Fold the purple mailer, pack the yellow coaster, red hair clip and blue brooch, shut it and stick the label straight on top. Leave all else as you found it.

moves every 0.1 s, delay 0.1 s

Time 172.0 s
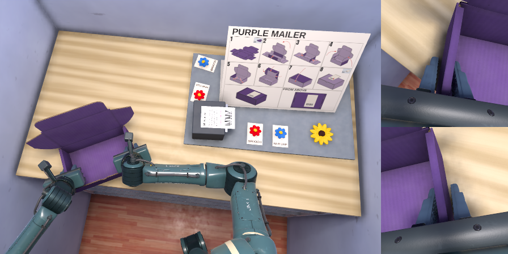C572 R446755313481582554593498536022e532710281 L397754296479582553594501534021e369707202

R504526505506501494500 L496527500501499508500
hold
L498527501
hold
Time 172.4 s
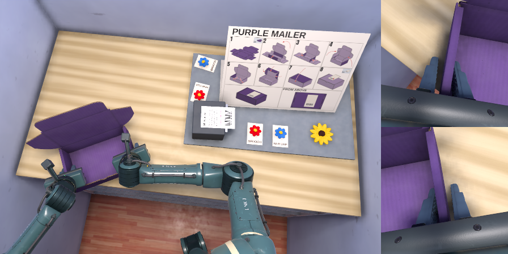C572 R447755313486582555593491536022e530710281 L396754295474582552594508534021e369707204

hold
R500516504505502502500 L499518502504498501500
R499506503504502505500e507501498 L501509502505498498500
R498497503503502507500 L501499503506498497500
R498489503503501507500 L501492503507499497500
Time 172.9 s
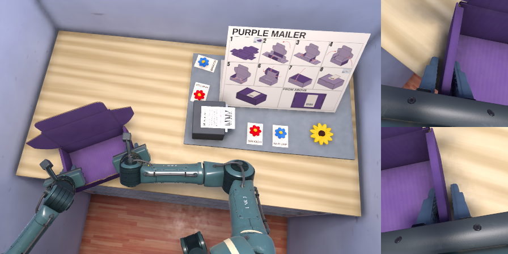C572 R447754313483582555593495536022e531710282 L396754296478582552594504534021e369707203

R498489503 L501491502506499498500
hold
L499500500
hold
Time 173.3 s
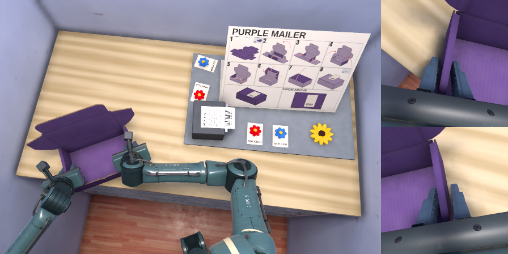C572 R446751314479580556594499535022e533709282 L397751296480580556594499535021e368707201

hold
hold
R500502500 L500502499
R500503500
hold
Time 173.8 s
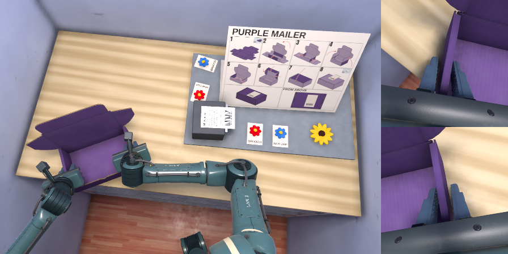C572 R446751314479580557594499535022e533709282 L396751296479580556594500535021e368707201

hold
hold
R500500500499500500514 L500501500500500500478
R501497499
R503485492
